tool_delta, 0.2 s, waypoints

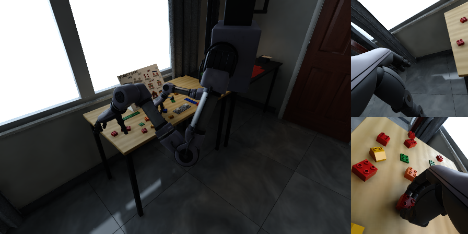R -146 768 1209, 0 100 0, -92 0 -38, 25, tips 15 27 124, 22 67 125, 5 67 125, -11 40 61, -27 38 55. L -283 501 660, 0 100 0, 96 0 -28, 96, tips 15 12 123, 26 -105 124, 5 -106 125, -16 -106 122, -40 -102 103. Base. Camera 789, -1 55 83, 100 1 0

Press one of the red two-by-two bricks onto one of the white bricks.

R494487482500500502486t506542479i498476491m500478490r500501497l500500498 L500500499 B500500500
